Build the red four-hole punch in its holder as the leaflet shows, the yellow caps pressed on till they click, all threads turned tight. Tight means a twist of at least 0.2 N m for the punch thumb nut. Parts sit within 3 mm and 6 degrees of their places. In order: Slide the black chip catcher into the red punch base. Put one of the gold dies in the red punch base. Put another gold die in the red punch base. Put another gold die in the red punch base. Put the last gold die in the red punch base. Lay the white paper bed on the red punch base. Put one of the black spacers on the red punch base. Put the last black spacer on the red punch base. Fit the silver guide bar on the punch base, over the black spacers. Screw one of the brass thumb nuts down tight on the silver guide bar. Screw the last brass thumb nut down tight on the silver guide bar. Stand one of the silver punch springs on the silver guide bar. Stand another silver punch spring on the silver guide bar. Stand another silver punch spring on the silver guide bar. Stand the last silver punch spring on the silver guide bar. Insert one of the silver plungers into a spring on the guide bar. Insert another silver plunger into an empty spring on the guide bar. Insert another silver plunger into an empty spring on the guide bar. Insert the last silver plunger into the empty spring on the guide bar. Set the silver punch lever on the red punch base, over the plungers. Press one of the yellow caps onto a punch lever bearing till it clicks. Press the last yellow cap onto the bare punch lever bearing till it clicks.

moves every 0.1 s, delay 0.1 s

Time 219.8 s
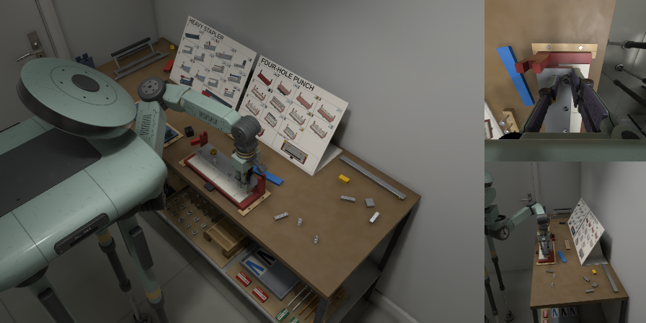C547 R502779487501600500429500430022e426723536

R510466492
R520468483500500500500
R531480474
R540493467
R543502465
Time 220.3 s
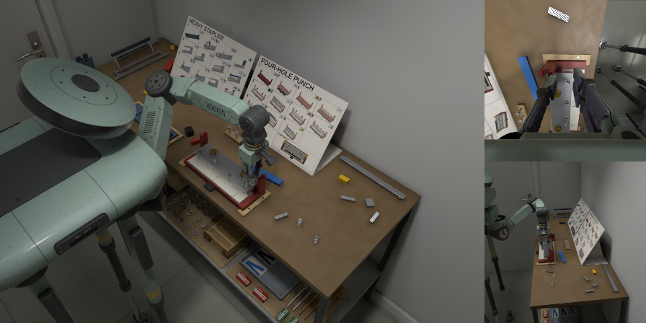C547 R510765481501600501429501430027e437714533

R543504466e557504485
R543506465e559515484
R542510466499500500500
R542513466
R542514466
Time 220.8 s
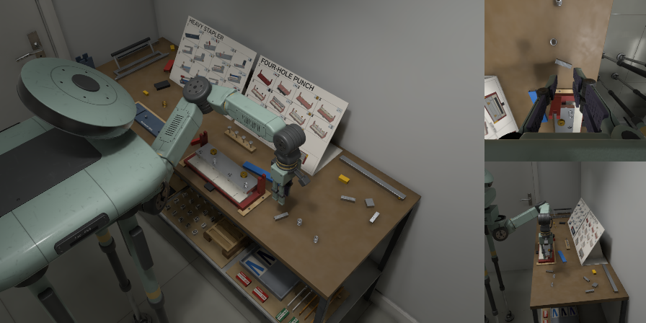C547 R533767462499600500429500430027e468715523

R542515466
R540516468
R534524472
R527532478
R515532488
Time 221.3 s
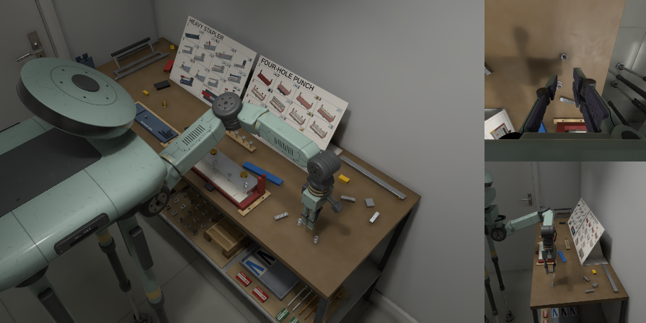C547 R555776444499600500429499430027e491719507

R505527497
R500517501
hold
hold
hold
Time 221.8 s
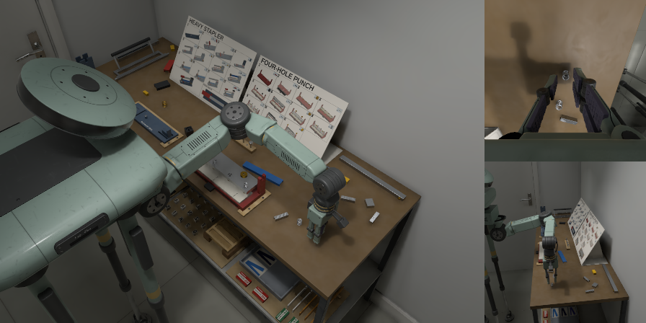C547 R559787441500600500429500430027e495725505

R499506500
R499511499
R499512499
R500509500
R500506500
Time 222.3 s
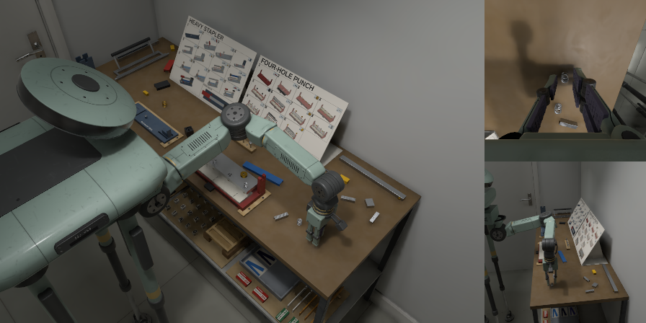C547 R558791441500600500429500430027e495726505

hold
R500500500
R500500501500500500472
hold
R500500500
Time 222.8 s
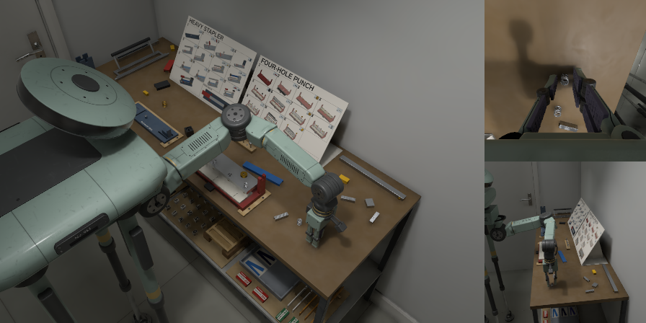C547 R558792441500600500429500430026e495727505

hold
hold
hold
hold
hold
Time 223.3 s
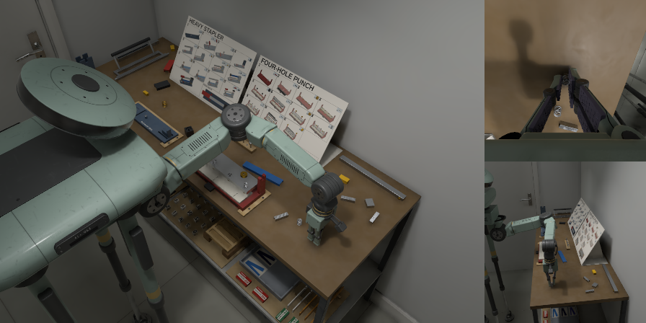C547 R558792441500600500429500430011e495727505

R500487500
R500473501
R497461503
R492455507
R481460516
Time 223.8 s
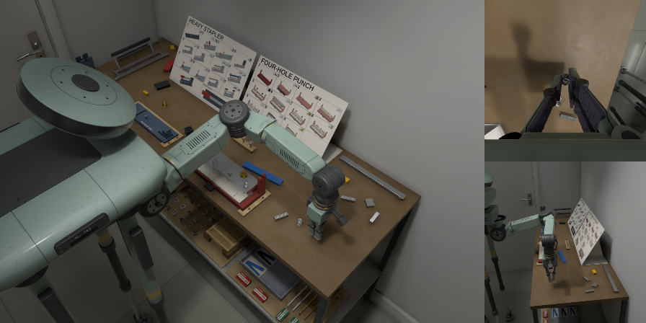C547 R558782442500600500429500430011e493722505

R470471525
R464479531
R461483533
R461487534e459498528
R461489534e459501526
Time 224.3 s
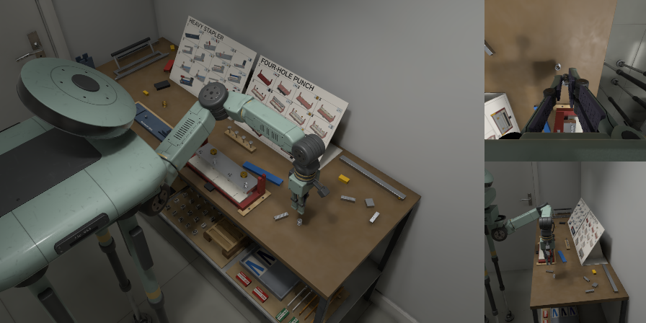C547 R542766455501600500429501430011e476714517

R460491535
R460494535
R460499534
R460503534
R460507535
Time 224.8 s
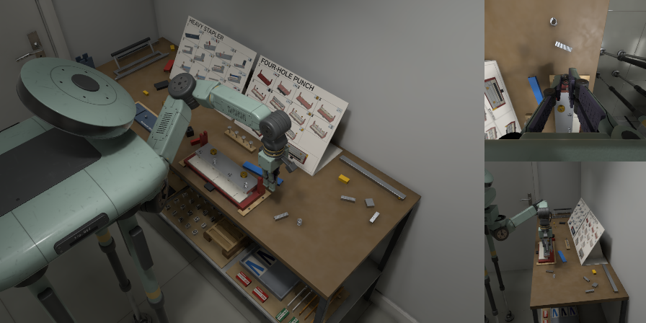C547 R520762474501600500429501430011e451715531

R460510535
R461512534
R460513534501500500500e440506501
R461514533e442503495
R465515530
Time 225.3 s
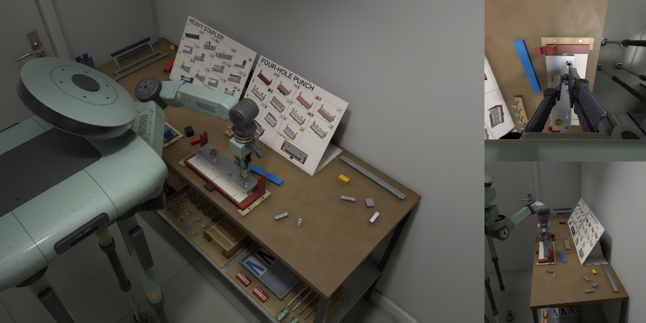C547 R498767493501600500429501430011e420722536

R478519520
R491521509
R498513501
hold
R500500500
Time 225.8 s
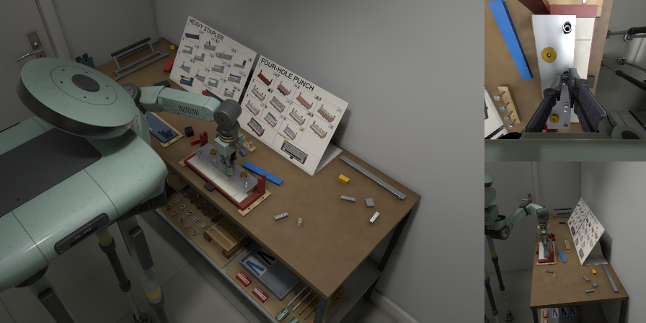C547 R488776502501600501429501430011e405729535

hold
hold
hold
R500504500
R499508500
R499509500
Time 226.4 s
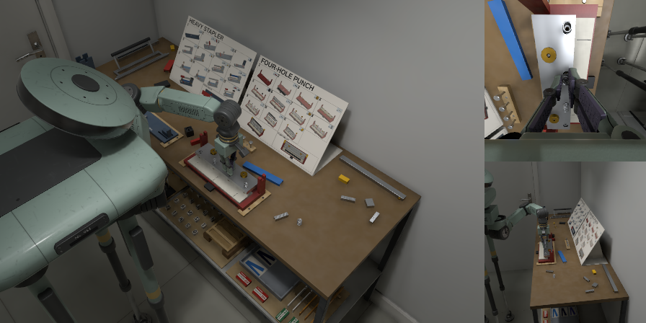C547 R488777502501600501429501430011e405729535

R500508500
hold
R500505500
hold
hold
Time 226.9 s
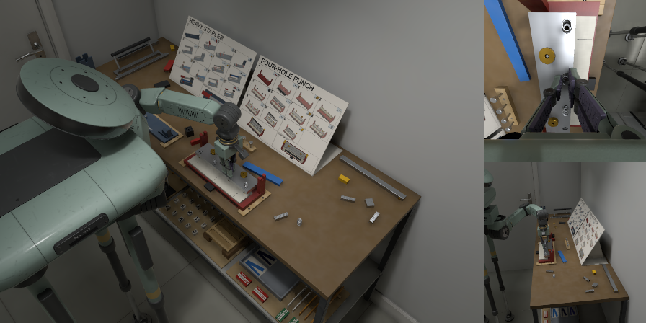C547 R488779502501600501429501430011e404730535

R500503500
R501501500
hold
R502501500
hold
R501501501500500500500
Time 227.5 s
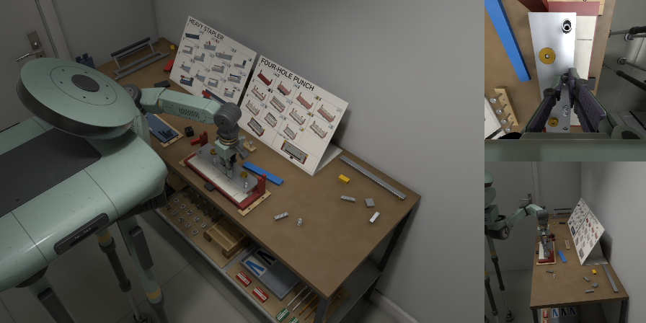C547 R488779502500600501429501430011e405730535

R500501502
R499501502
R498501501
R498501500
R499501499
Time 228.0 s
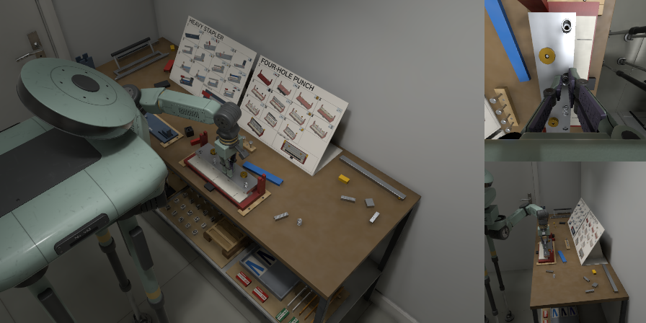C547 R488779502501600500429501430011e404730535

R499501498
R500501498
R502501499
R501500501
hold
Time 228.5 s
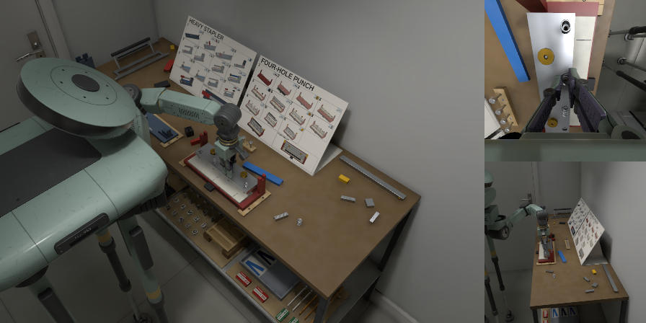C547 R488779501500600501429501430011e405730535

R500502501
R500503501
hold
R500501500
hold
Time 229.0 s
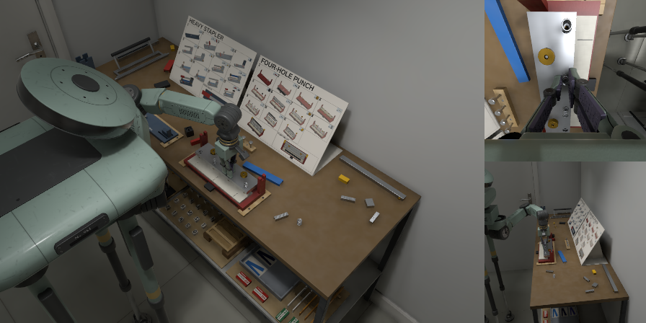C547 R488779502501600501429501430011e405730535

hold
R500501500500500500511
hold
hold
hold
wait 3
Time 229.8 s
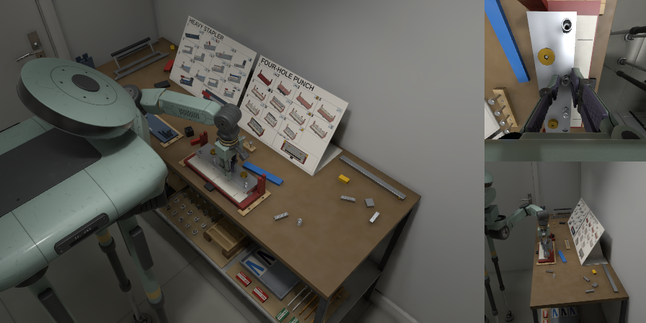C547 R488780502501600501429501430022e405731535

hold
R500494500
R500484500
R497476507500499500505
R491474519501497499500e479481490
R486478530502495498500e469479485
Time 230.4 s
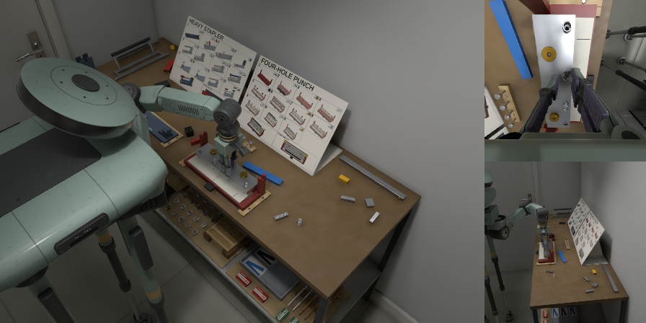C547 R487774503501600501429501429022e404728534

R483484537502494497500e467493486
R482489541502494497500e470503488
R482490541502494497500
R484491536503494498500
R488493526502495498500
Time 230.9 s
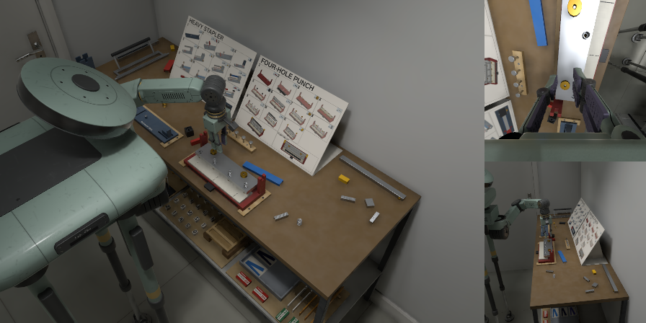C547 R479765523506600504437507422027e387724527

R494496515501497499500
R498499507
hold
R500500500
hold
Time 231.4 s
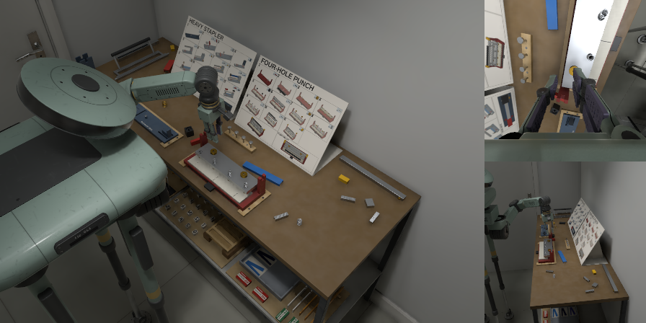C547 R475763530507600506441509420027e383725525

B500501500
B501504500
B503508500
B504512500
B505516500
B506521500
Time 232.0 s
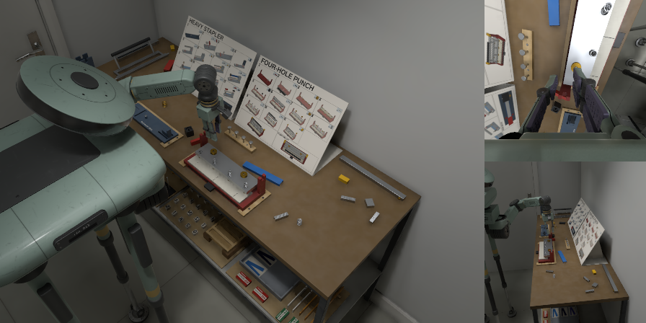C547 R474763533507600507441510420027e382725528

B507524500
B508527500
B509530500
B510533500
B511536500
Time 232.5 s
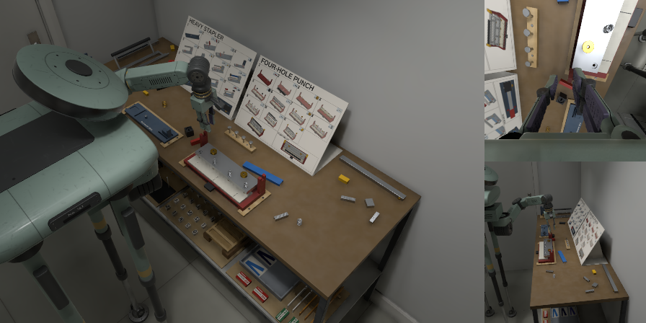C547 R467763546507600507441510420027e375725541

B512539500
B512539500
B512541500
B513542500
B513543500
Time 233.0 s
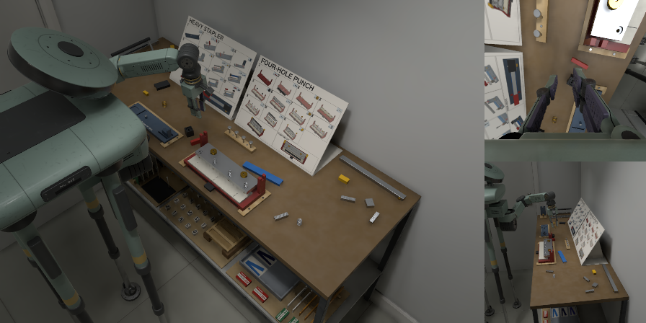C547 R457763566507600507441510420027e365725561

B513544499
B513544499
B513543500
B513541500
B513541500
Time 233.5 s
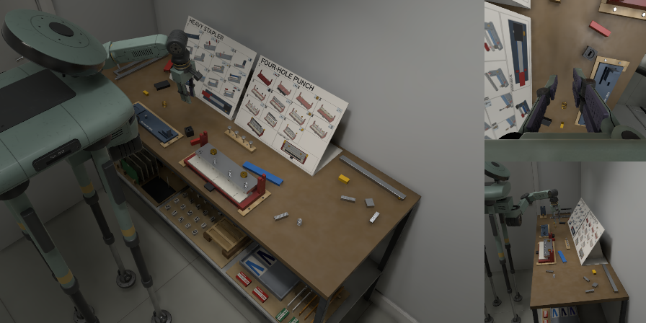C547 R445763588507600506441510420027e354725583

B512539500
B511538500
B510535500
B510532500
B509529500
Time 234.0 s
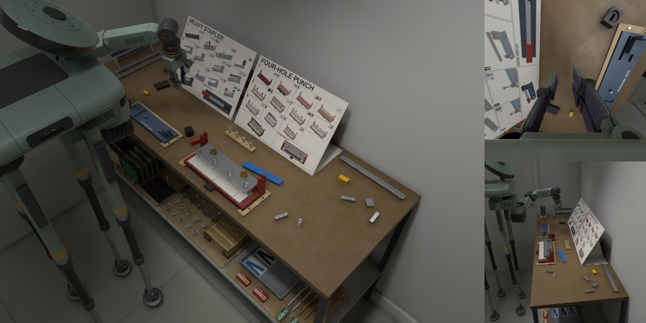C547 R435763607507600507441510420027e343725603

B508526500
B506522500
B505518500
B504515500
B504511500
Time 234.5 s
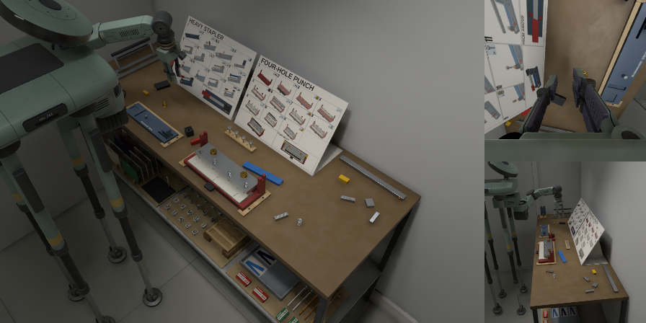C547 R429763620507600506441510420027e337725615

B502507500
hold
hold
hold
hold
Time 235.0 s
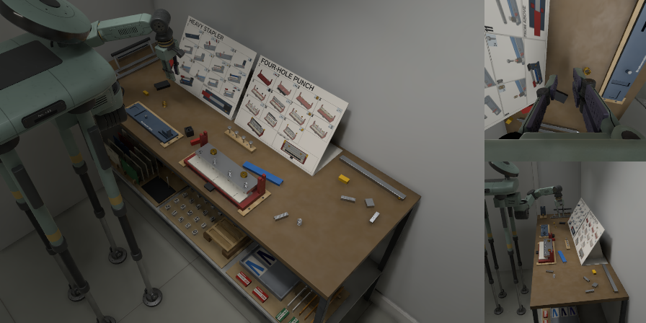C547 R427762623507600507441510420027e335725618

hold
hold
R497498511e495492495
R494495524500501499500e491488491
R490491536501502498500e491495493
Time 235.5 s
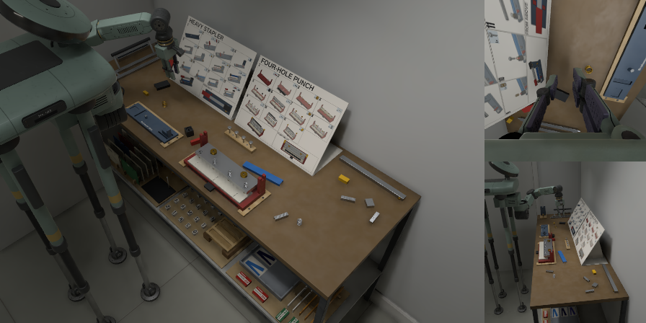C547 R426762626507600507441510420027e335724617

R489490544501503497500e493503497
R488490548501503497500
R487490548501502498500
R487489549501502498500
R488490549501502497500
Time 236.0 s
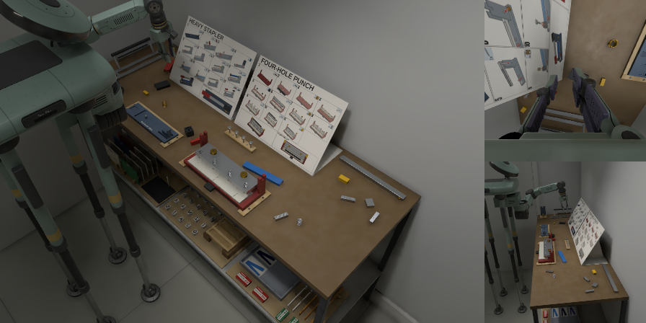C547 R420756651512599507438513423027e332724616

R489494548
R490498549500500498500
R492503549499498498500
R492507550499497499500
R493510549499496500500
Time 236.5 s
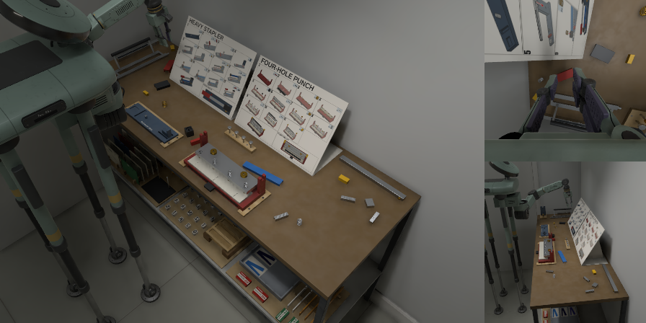C547 R414755678517599505439514422027e338726620

R494512549498496500500
R497516547498497500500
R500522545499499502500
R508532533500504505500
R516540523501508508500
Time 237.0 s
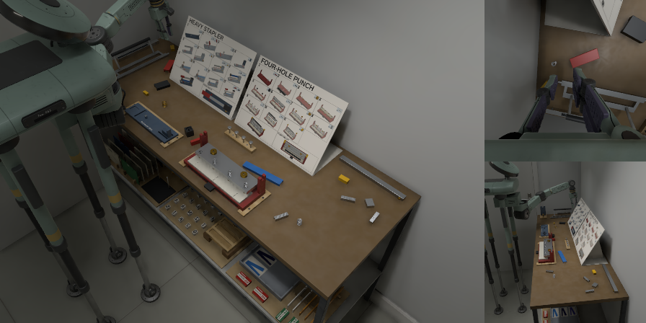C547 R412764703515599500441509420027e356728627

R520543515501510510500
R520542510501510510500
R514535505502507507500
R508525502
R503514501501501501500
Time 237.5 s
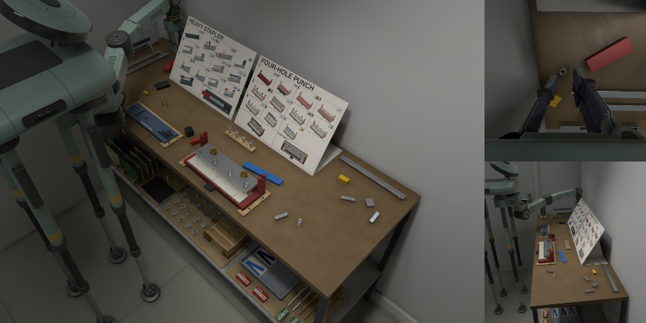C547 R420785709500600500429500430027e375735631

hold
hold
hold
R502505499
R504510499
